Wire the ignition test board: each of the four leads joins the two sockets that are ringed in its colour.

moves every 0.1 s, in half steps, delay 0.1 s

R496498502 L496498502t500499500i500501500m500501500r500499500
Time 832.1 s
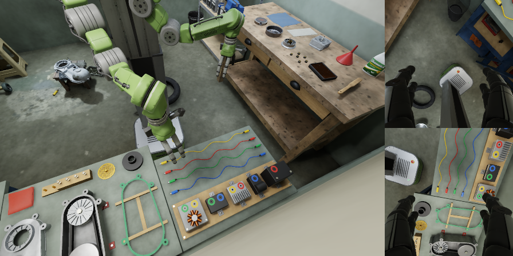C556 R484642321509600499561494421126t518426647i518574647m482574647r482426647e432602380 L554659456503600491454494411126t518574647i518426647m482426647r482574647e477614464

R488496498500502500500 L497500499t500494500i500506500m500506500r500494500
R477494492500504500500 L498500494t500488500i500512500m500512500r500488500
R456490481500508500500 L498500494t500489500i500511500m500511500r500489500
R432484469500514500500 L498498496t500491500i500511500m500511500r500489500
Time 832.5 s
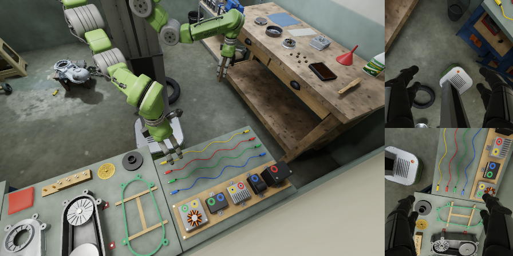C556 R481641320509600499559494420126t518426647i518574647m482574647r482426647e431602379 L554659455503600491454494412113t518565647i518435647m482435647r482565647e477614464

R411476461500518500500 L497498499t500494500i500511500m500511500r500489500
R397474458500520500500 Lt500495500i500511500m500511500r500489500
R399476463500520500500 Lt500495500i500511500m500511500r500489500
R411478471500520500500 Lt500493500i500511500m500511500r500489500
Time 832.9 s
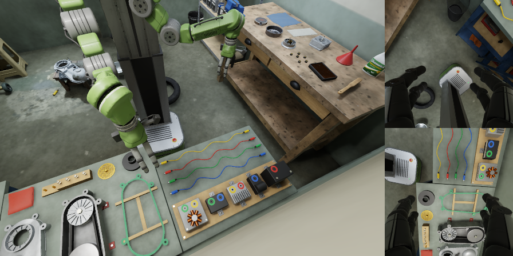C556 R461637311509600497548493412126t518426647i518574647m482574647r482426647e422604375 L554659454503600491454494412091t518556647i518449647m482449647r482551647e477614464

R419480477500518500500 Lt500492500i500511500m500511500r500489500
R409482478501518502500 Lt500492500i500512500m500512500r500488500
R397484479501520502500 Lt500491500i500512500m500512500r500488500
R387490483500522500500 Lt500491500i500512500m500512500r500488500
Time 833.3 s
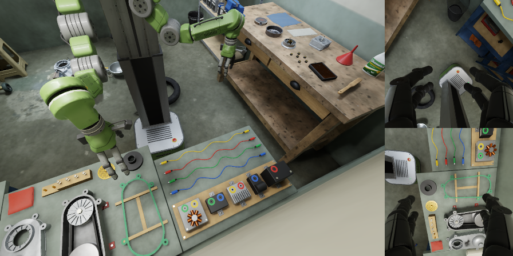C556 R442633305509600496535494406126t518426647i518574647m482574647r482426647e413604372 L554659454503600491454494412068t518546647i518462647m482462647r482538647e477614464

R386494486500524500500 Lt500492500i500512500m500512500r500488500
R388496489501524502500e447486508 Lt500489500i500506500m500506500r500494500
R390498495501522502500e449482512 Lt500488500i500506500m500506500r500494500
R399498500500520500500e452488515 Lt500488500
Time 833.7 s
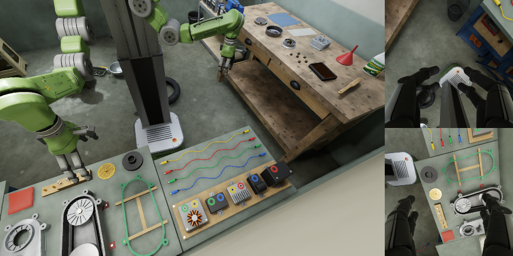C556 R418632301508600495518494402126t518426647i518574647m482574647r482426647e401602373 L553659454503600491454494411044t518534647i518474647m482474647r482526647e477614464

R413500503498518501500e460490512 Lt500493498i500513497m500513497r500487497
R434498503499514503500e471490509 Lt500498500i500501500m500501500r500499500
R458498504501510502500e483490507 Lt500498500
R480498504e491492504
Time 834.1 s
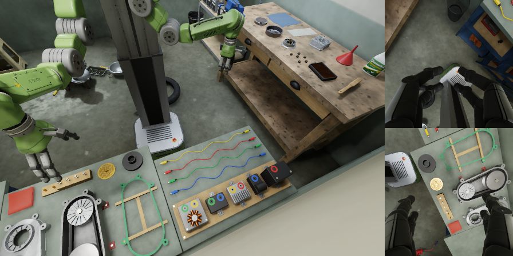C556 R401632302507600494506493400126t518426647i518574647m482574647r482426647e392599376 L553659454503600491454494411029t518525646i518480646m482480646r482520646e477614464

Lt500498500i500498500m500498500r500502500
hold
R501498502
hold
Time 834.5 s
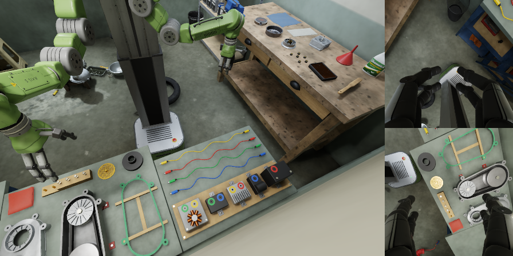C556 R399632302507600494505494400126t518426647i518574647m482574647r482426647e390598377 L554659454503600491454494411030t518523647i518477647m482477647r482523647e477614464

hold
hold
R500496504 L498498505
hold
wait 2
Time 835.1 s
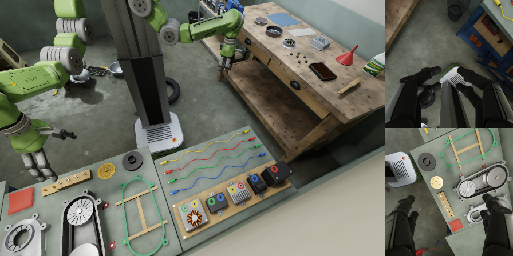C556 R399632302507600494505494400126t518426647i518574647m482574647r482426647e390598377 L553659455503600491454494412030t518523647i518477646m482477646r482523646e477614464

R499500503 B502500501
B508501504
B519503508
B530505513
B538507517
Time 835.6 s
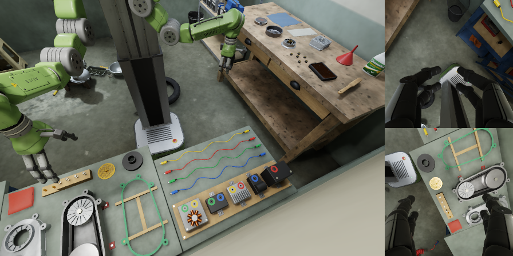C556 R402631299507600494506493400126t518426647i518574647m482574647r482426647e393598373 L554658454503600491455493411030t518523647i518477646m482477647r482523646e478614461

B544508520
B548508522
B549508523
B547508521
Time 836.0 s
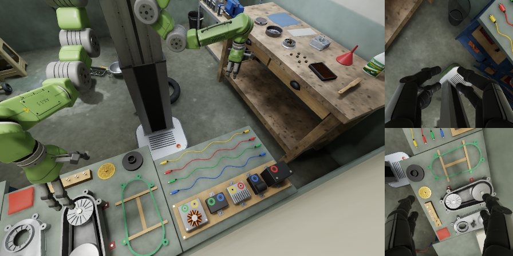C556 R421632280507600495512494401126t518426647i518574647m482574647r482426647e407598354 L564659443503600492460494408030t518523647i518477646m482477647r482523646e487614447

B542508519
B534506516
B525504512
B514502507
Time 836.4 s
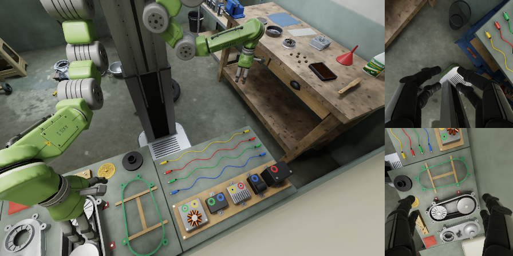C556 R441632262507600495518494402126t518426647i518574647m482574647r482426647e422598337 L574659434504600492466494406030t518523647i518477646m482477646r482523646e497614434

hold
hold
hold
hold
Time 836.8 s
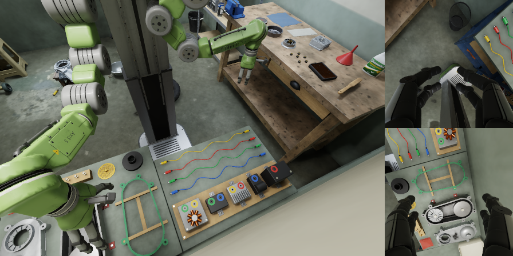C556 R445632260508600495519494402126t518426647i518574647m482574647r482426647e425598334 L576659433504600492467494406030t518523647i518477646m482477646r482523646e498614431

hold
hold
hold
hold
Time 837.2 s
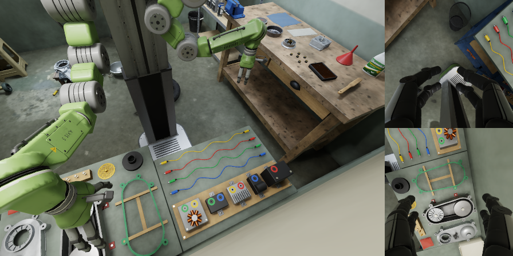C556 R444632260508600495519494402126t518426647i518574647m482574647r482426647e425598333 L576659433504600492467494406030t518523647i518477646m482477646r482523646e498614432

hold
hold
hold
L500502500500504500500
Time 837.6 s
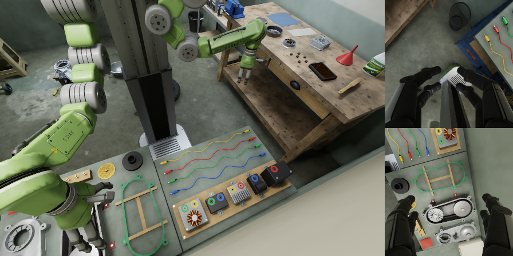C556 R444632260508600495519494402126t518426647i518574647m482574647r482426647e425598333 L576659433504600492467494406030t518523647i518477646m482477646r482523646e498614431

L503504497503510501500
L504506494504518500500
R501498502 L506508493506526500500
L506510493507532501500
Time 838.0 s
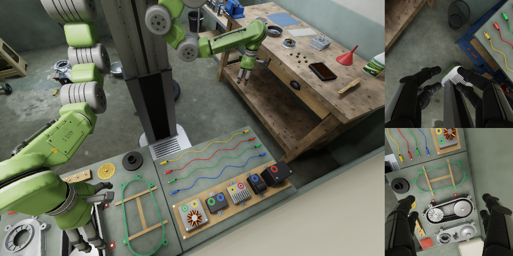C556 R445632260508600495519494402126t518426647i518574647m482574647r482426647e425598333 L576660432503600493460495409030t518523647i518477646m482477646r482523646e499614432

L509512490510540503500
L510514487512550502500e516502502
L513516484512558504500e517500500
L515516479512564504500e523502499
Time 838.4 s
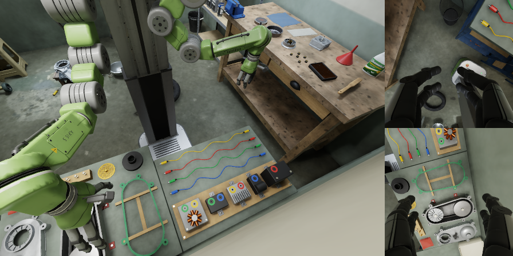C556 R445632260508600495519494402126t518426647i518574647m482574647r482426647e425598333 L578662430501600500434500425030t518523647i518477646m482477646r482523646e502616432

L515516474513570506500
L517514472516576507500
L519514466519582510500
L519514462520588511500e532504487
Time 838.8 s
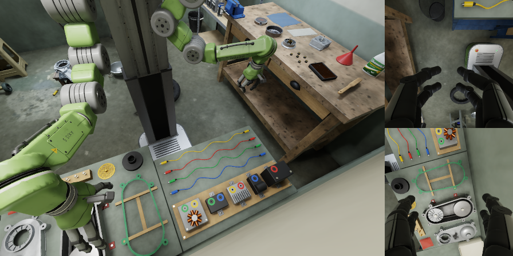C556 R445632260508600495519494402126t518426647i518574647m482574647r482426647e425598333 L582666425499599511405503468030t518523647i518477646m482477646r482523646e508617431

L520512458519592514500e530500484
L519508451522596517500e530500479
L519506445523600519500e532502472
Re501498497 L518502439526602522500e530504468
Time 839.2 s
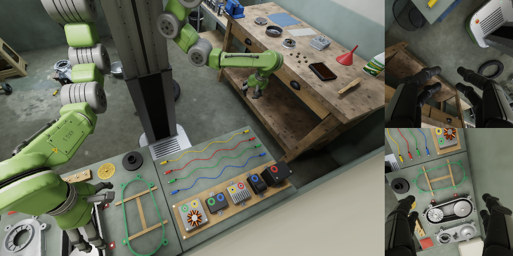C556 R445632260508600495519494402126t518426647i518574647m482574647r482426647e425598333 L586669415502596527407491535030t518523647i518477646m482477646r482523646e514618428

L517498435529602523500e528502463
L513494430530604527500
L508490423533604528500
L504486419535602529500e517492452
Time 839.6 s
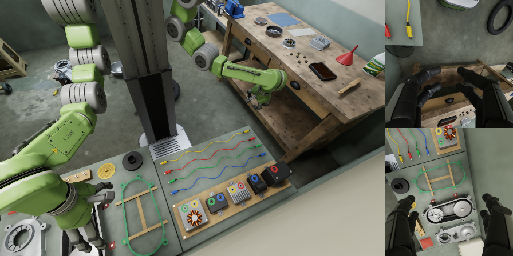C556 R445632260508600495519494402126t518426647i518574647m482574647r482426647e425598333 L590669401512590543461465585030t518523647i518477646m482477646r482523646e520618420

L500482414538600530500e513484447
L494478410542598530500
L487476410544594530500
L482472408546590529500
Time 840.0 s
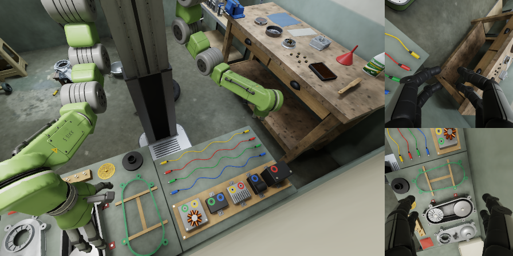C556 R445632260508600495519494402126t518426647i518574647m482574647r482426647e425598334 L591665382530580553535439571030t518523647i518477646m482477646r482523646e523617409

L476470408550586527500e493484445
L468466411552582527500e486480445
L463464414551576525500e483482448
L460466417550570523500
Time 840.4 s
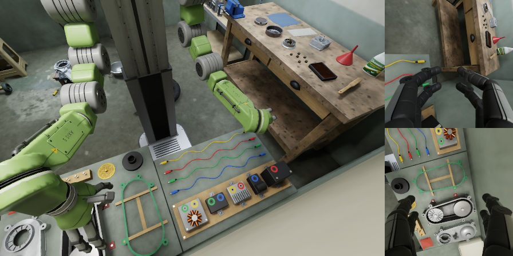C556 R445632260508600495519494402126t518426647i518574647m482574647r482426647e425598334 L587658362550567555577436508030t518523647i518477646m482477646r482523646e521614397

L458466422551564518500
L456466429549558515500
L454466434546552514500
L454468441544546512500
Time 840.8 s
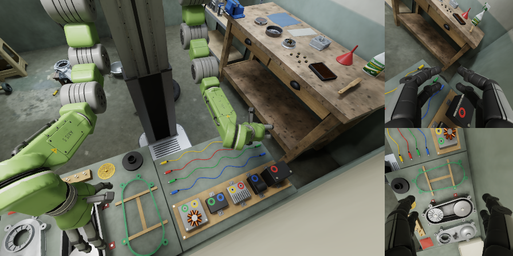C556 R444632260508600495519494402126t518426647i518574647m482574647r482426647e425598334 L578650344567555550574456449030t518523647i518477646m482477646r482523646e516611388

L457470448539542510500
L460472456535536507500
L463476463532530504500
L468478470527524504500
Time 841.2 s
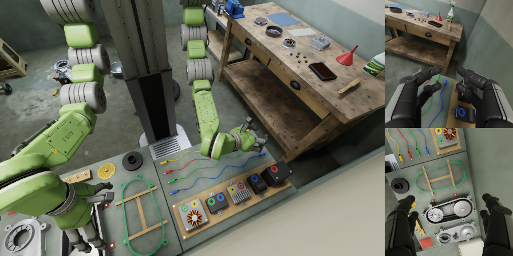C556 R444632260508600495519494402126t518426647i518574647m482574647r482426647e425598334 L569644331578546542555483418030t518523647i518477646m482477646r482523646e510608382

L474484478521518504500
L481488486514514503500
L488492492507508501500
L495496498503504501500
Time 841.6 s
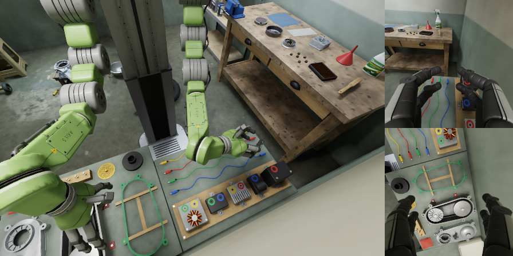C556 R444632260508600495519494402126t518426647i518574647m482574647r482426647e425598334 L563640325583541538542499409030t518523647i518477646m482477646r482523646e507607379

hold
hold
L502498504
hold
L502496504
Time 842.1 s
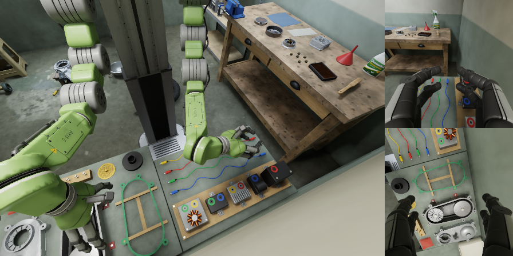C556 R444632260508600495519494402126t518426647i518574647m482574647r482426647e425598334 L563639325583541537541500409030t518523647i518477646m482477646r482523646e506607379

L502494506
L502494506
L502496504
hold
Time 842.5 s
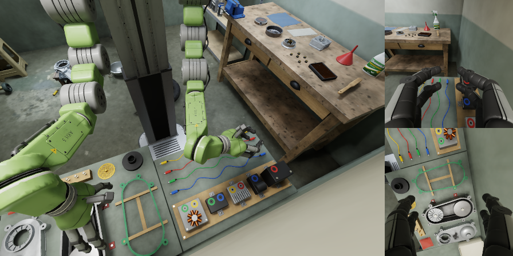C556 R444632260508600495519494402126t518426647i518574647m482574647r482426647e425598334 L563639325583541537541500409030t518523647i518477646m482477646r482523646e506607379

hold
L501500502
R499506503e500508496 L501506502e501498493
R500518504e500522496 L502518504e501510493
R502530504e501534497 L500532504e500526496
R502542504e501540497 L500542504e500536496
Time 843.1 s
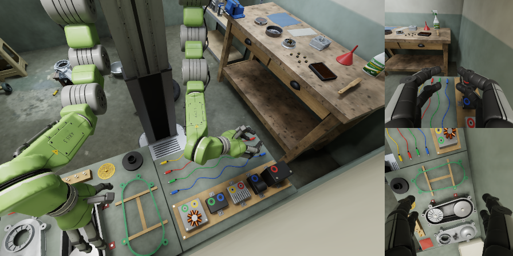C556 R444634260508600495519494402126t518426647i518574647m482574647r482426647e425600334 L563641325583541537541500409030t518523647i518477646m482477646r482523646e507607379

R501546502e501544497 L501546502e500538494
R501544502e501544497 L501544502e501540493
R499538503e501542497 L502540504e500542496
R500538504e501540497 L500538504e500542496
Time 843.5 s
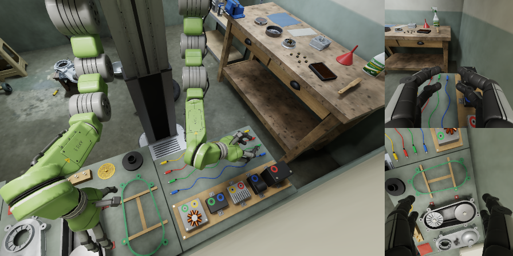C556 R444644260508600495519494402126t518426647i518574647m482574647r482426647e425610334 L563651325583541537541500409030t518523647i518477646m482477646r482523646e506616379

R500538504e501540497 L500540504e500540496
R502538504e501540497 L499540503e500540494
R502538504e501540497 L501538502e500540494
R502540504e501542497 L501542502e500540496
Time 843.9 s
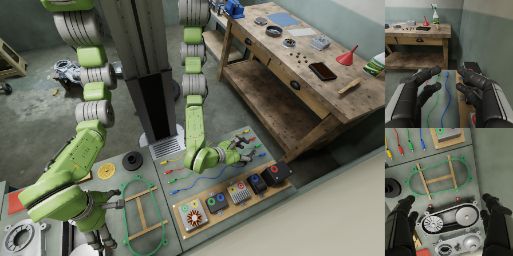C556 R444653260508600495519494402126t518426647i518574647m482574647r482426647e425619334 L563660325583541537541500409030t518523647i518477646m482477646r482523646e506625379

R499538503e500540496 L502540504e500540496
R499538503e500540496 L502540504e500540496
R501538502e501540497 L502538504e500540496
R502538504e501540497 L500538504e500540496
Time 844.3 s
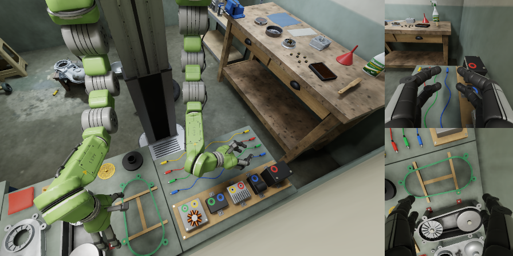C556 R444662260508600495519494402126t518426647i518574647m482574647r482426647e425628334 L563669325583541537541500409030t518523647i518477646m482477646r482523646e507634379

R502532504e501536497 L499532503e500538496
R500520504e500526496 L501522502e500532496
R499508503
hold
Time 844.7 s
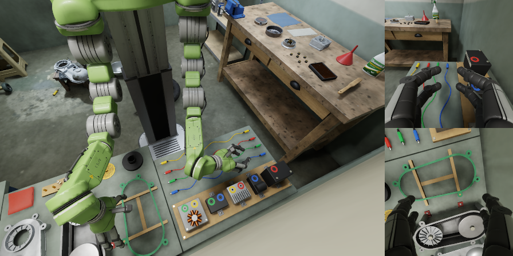C556 R444669260508600495519494402126t518426647i518574647m482574647r482426647e425635334 L563676325583541537541500409030t518523647i518477646m482477646r482523646e506643379

hold
hold
R502498504
hold
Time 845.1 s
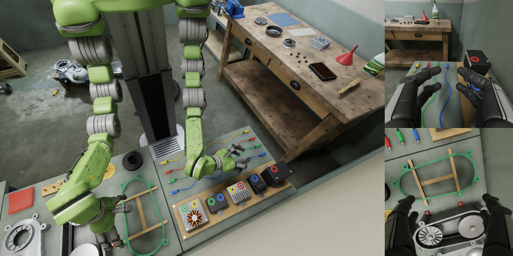C556 R444669260508600495519494402126t518426647i518574647m482574647r482426647e425636333 L563676325583541537541500409030t518523647i518477646m482477646r482523646e507643379

L507504506
L515508511
L529514518
L540520525
L552526528499500498500
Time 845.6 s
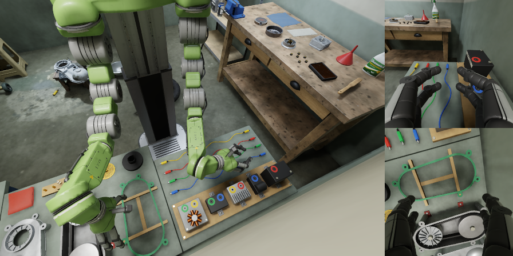C556 R444669260508600495519494402126t518426647i518574647m482574647r482426647e425636333 L566678327583541537541500409030t518523647i518477646m482477646r482523646e508644380

L561528534
L564530535
L564532535
L564532535
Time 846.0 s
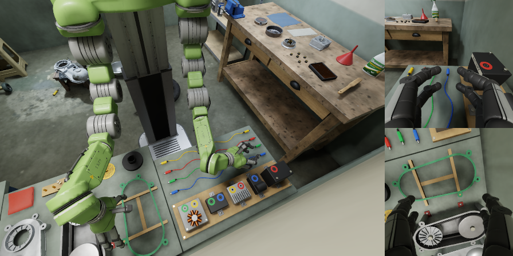C556 R444669260508600495519494402126t518426647i518574647m482574647r482426647e425636333 L579684333583541537541500409030t518523647i518477646m482477646r482523646e512648385

L562530535
L555526529500500500500
L545522525
L531516518
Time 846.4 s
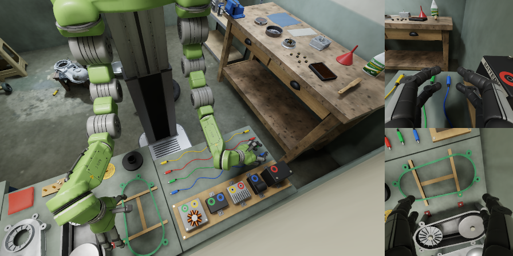C556 R444669260508600495519494402126t518426647i518574647m482574647r482426647e425636333 L592691340583541538541500409030t518523647i518477646m482477646r482523646e517651389

L518510512
L507504508
hold
hold
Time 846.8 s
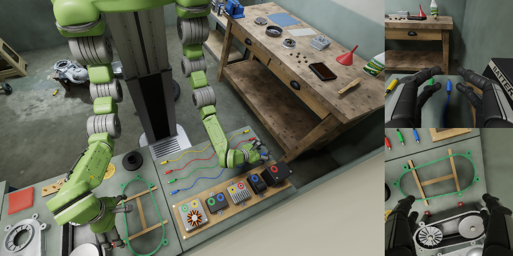C556 R445669260508600495519494402126t518426647i518574647m482574647r482426647e425636333 L597693342583541538541500409030t518523647i518477646m482477646r482523646e519652390

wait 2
L500498500
hold
L498498501
hold
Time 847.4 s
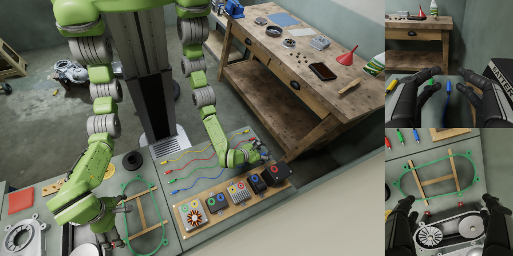C556 R445669260508600495519494402126t518426647i518574647m482574647r482426647e425636333 L597693342583541537541500409030t518523647i518477646m482477646r482523646e519652390

hold
hold
L501508502t500495500i500505500m500505500r500495500
L502516504
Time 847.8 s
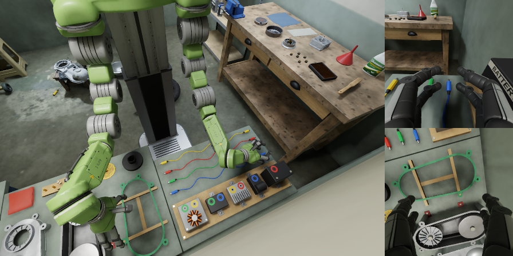C556 R444669260508600495519494402126t518426647i518574647m482574647r482426647e425636333 L597693342583541537541500409030t518523647i518477646m482477646r482523646e519652390

L503528503t500498500i500502500m500502500r500498500
L503536503t500491497i500513496m500513496r500487496
L503536503t500499500i500501500m500501500r500499500
L502530504t500493498i500510497m500510497r500490497
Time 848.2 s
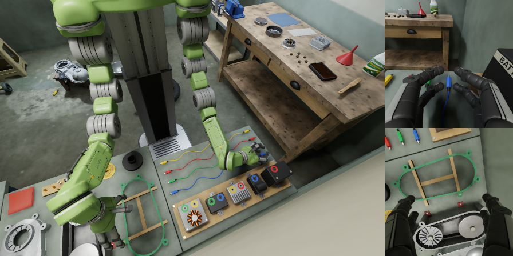C556 R444669260508600495519494402126t518426647i518574647m482574647r482426647e425636333 L598700342583540538541500409013t518515645i518486645m482486645r482514645e520652389

L501518502t500503502i500496502m500496502r500504502
L499512503t500503501
Li500494502m500494502r500507502
Lm500493502r500507502
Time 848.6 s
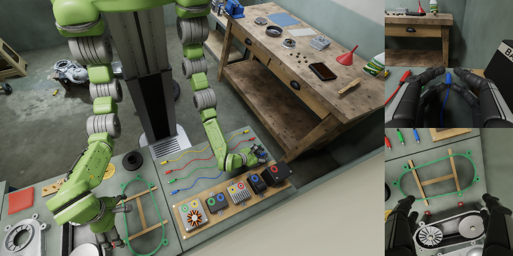C556 R444669260508600495519494402126t518426647i518574647m482574647r482426647e425636333 L598703342584540538541500409016t518517646i518484646m482487645r482513645e520653387

Lm500492502r500507502
Lm500492502r500507502
Lm500492503r500507502
Lm500492503r500507502
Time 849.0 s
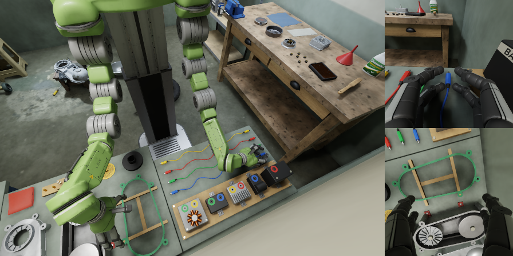C556 R444669260508600495519494402126t518426647i518574647m482574647r482426647e425636333 L598703342584540537541499409019t518518646i518483647m482485645r482516646e520653387

L500506506t500497500i500503500m500497502r500502502
L500504506t500495500i500505500m500502501r500497501
L500502506i500505500m500504501r500495500
Lt500495500i500505500m500505500r500494500
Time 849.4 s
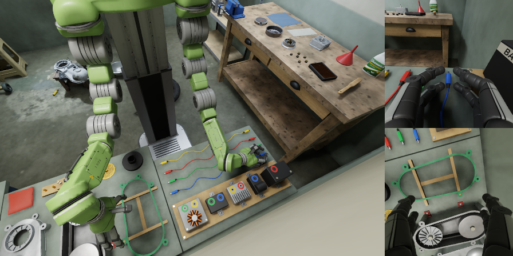C556 R444669260508600495519494402126t518426647i518574647m482574647r482426647e425636333 L598703342584540537541499409012t518514646i518486647m482485647r482517647e520653387

Lt500495500i500505500m500506500r500493499
Lt500495500i500505500m500506500r500494500
Lt500495500i500505500m500506500r500493500
Lt500495500i500505499m500507499r500497499
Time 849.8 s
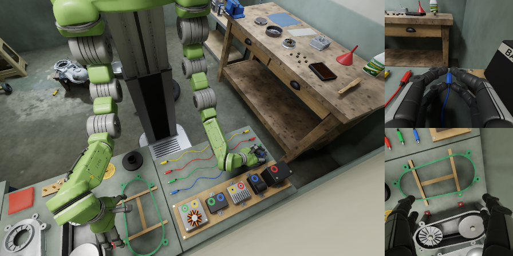C556 R444669260508600495519494402126t518426647i518574647m482574647r482426647e425636333 L598703342584540538541500409001t518508646i518491647m482490647r482511647e520653388

Lt500492496i500513494m500515493r500486493
Lt500480487i500530480m500532479r500468479
Lt500483490i500526485m500528484r500472485
L501502502t500473483i500538472m500541470r500459472
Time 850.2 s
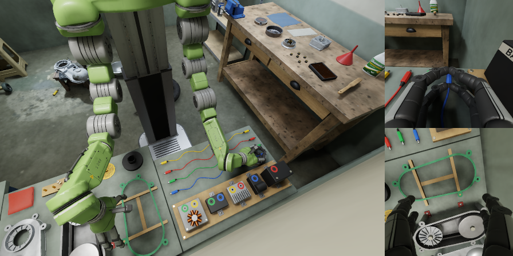C556 R444669260508600495519494402126t518426647i518574647m482574647r482426647e425636333 L598703342583540538541500409000t518504645i518495646m482492647r482509646e520653388

Lt500466474i500547457m500550455r500450457
L501500502r500450456
L499496503494500500500i500547457
L499486503486498502500
